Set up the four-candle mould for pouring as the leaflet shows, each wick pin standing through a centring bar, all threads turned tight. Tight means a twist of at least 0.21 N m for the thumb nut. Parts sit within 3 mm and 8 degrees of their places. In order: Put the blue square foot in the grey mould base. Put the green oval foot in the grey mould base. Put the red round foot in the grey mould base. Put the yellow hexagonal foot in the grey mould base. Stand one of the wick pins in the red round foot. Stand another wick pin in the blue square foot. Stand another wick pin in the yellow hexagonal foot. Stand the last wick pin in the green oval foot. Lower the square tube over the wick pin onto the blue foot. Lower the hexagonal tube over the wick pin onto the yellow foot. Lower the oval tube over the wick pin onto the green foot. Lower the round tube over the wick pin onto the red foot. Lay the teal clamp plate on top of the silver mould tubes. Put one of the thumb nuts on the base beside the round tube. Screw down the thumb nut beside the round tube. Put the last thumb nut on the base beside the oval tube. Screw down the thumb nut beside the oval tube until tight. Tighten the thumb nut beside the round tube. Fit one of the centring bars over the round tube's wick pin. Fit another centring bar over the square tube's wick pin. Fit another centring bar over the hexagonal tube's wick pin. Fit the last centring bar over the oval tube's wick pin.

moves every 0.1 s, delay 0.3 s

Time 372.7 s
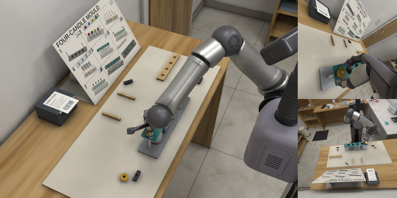C547 R498734433501600500485500599040t513513605i520565606m505566605r492534555e554657454

Re499502503
Re494509512
Re489519522
Re486527529
Re485533529
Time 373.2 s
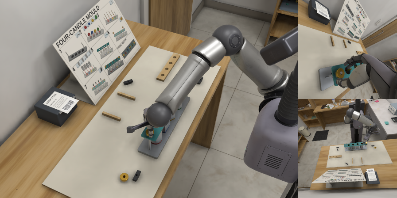C547 R498733433501600500485500599040t513513605i520565606m505566605r492534555e554657454

Re486536527
Re487537523
Re491528516
hold
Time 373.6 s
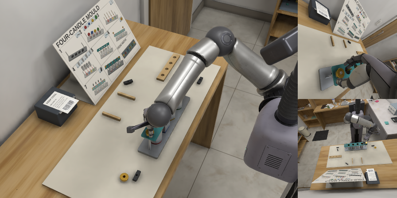C547 R498733433501600500485500599040t513513605i520565606m505566605r492534555e550665462

hold
hold
hold
R500493498500497500500t500499500i500501500e503492498
